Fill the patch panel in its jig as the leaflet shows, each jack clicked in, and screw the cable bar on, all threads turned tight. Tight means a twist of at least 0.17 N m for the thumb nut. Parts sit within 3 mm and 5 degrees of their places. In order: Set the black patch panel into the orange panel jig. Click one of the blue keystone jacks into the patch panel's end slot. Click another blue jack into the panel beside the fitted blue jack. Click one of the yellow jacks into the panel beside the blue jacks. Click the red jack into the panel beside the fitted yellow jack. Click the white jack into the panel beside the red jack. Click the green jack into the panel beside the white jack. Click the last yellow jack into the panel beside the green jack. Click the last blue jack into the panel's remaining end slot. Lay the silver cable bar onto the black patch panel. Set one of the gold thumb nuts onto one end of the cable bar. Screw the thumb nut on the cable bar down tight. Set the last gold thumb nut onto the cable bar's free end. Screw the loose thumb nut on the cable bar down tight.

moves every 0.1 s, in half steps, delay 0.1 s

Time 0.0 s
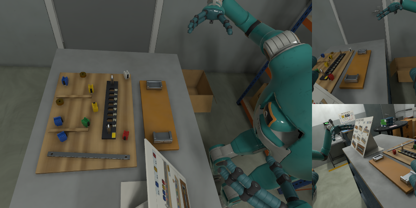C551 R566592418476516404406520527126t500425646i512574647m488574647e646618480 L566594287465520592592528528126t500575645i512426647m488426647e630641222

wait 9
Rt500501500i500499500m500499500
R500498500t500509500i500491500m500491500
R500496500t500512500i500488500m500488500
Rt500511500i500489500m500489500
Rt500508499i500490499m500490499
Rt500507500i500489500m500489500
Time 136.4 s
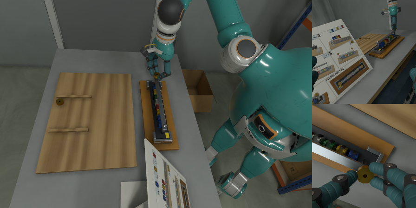C551 R520622381500600500450500587016t500482645i512515646m488516647e555552446 L597594254421520557561528574126t500575645i512426647m488426647e686641236

R501502502500618500500
R501502502499616498500e510482489
R500502500499616498500e502494496
R500504500500618500500e498502501
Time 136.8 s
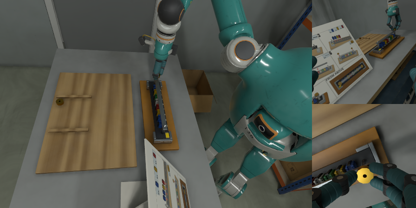C551 R520622381500600500534500594016t500482645i512515646m488515647e557548444 L597594254421520557561527574126t500575645i512426647m488426647e686641236

R500502500500616500500e498504501
R501502502499616498500e499504503
R501502502499616498500e502498499
R500502500500616500500e502498499
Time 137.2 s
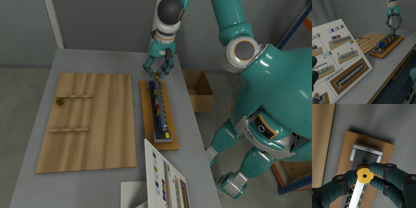C551 R520622381500600500594500534016t500482645i512515646m488515647e557548444 L597594254421520557561528574126t500575645i512426647m488426647e686641236

R500502500500616500500e498502501
R500502500500616500500e500498500
R500502500500616500500e498502501
R502502499500616500500e503496498
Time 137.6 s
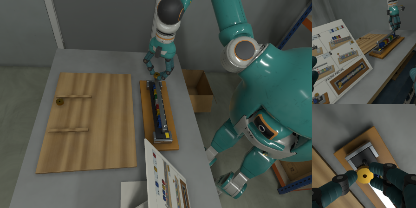C551 R520622381500600500587500451016t500482645i512515646m488515647e557548444 L597594254421520557561528574126t500575645i512426647m488426647e686641236

R500502500499616498500e503498501
R501502502499616498500e503492498
R500502500500608500500
R500502500500568500500
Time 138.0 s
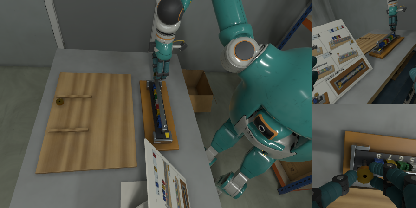C551 R520622382500600500529500404016t500482645i512515646m488515647e558547444 L597594254421520557561528574126t500575645i512426647m488426647e686641236

R500502500500526500500
hold
hold
Rt500508497i500495498m500495498
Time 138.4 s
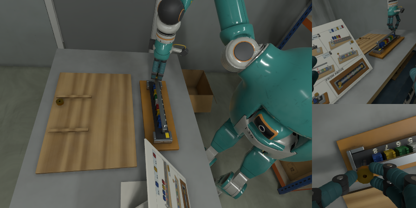C551 R520622381500600500488500401018t500482645i512516646m488516646e559544442 L597594254421520557561528574126t500575645i512426647m488426647e686641236

Rt500503499i500498499m500498499
Rt500499500i500501500m500501500
Rt500498500i500502500m500502500
Rt500498500i500502500m500502500
hold
R500500500500492500500t500499500
R498498501500452500500t500501500e494520513
R498496501500406500500t500500501i500502500m500502500
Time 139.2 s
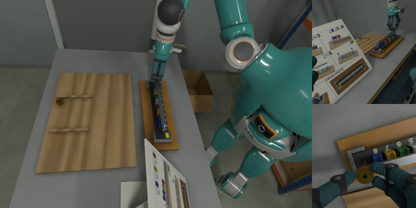C551 R520622381500600500490500400021t500480645i512518646m488518647e559544442 L597594254421520557561528574126t500575645i512426647m488426647e686641236

R498496501500386500500
R499496498500382500500t500499500e483530515
R499498498500382500500t500499500
R499500498500382500500i500501501e483528510
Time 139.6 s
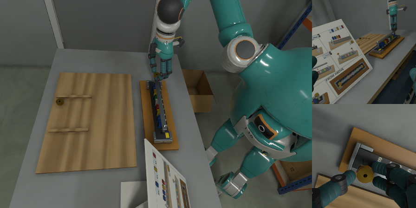C551 R520622382500600500563500422023t500480646i512519646m488520647e556551446 L597594254421520557561528574126t500575645i512426647m488426647e686641236

R499502498501384502500
R499500498501382502500e487524505
R501500497500382500500
R501500497500382500500e487524505
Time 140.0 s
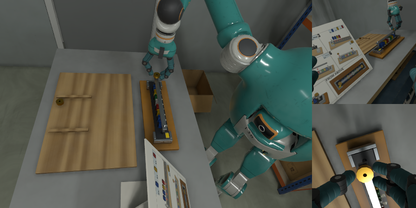C551 R519622381500600500600500499024t500479645i512520647m488520647e553556448 L597594254421520557561527574126t500575645i512426647m488426647e686641236

R502500499501382502500
R502500499501382502500
R502500499500382500500e490520503
R502500499500382500500
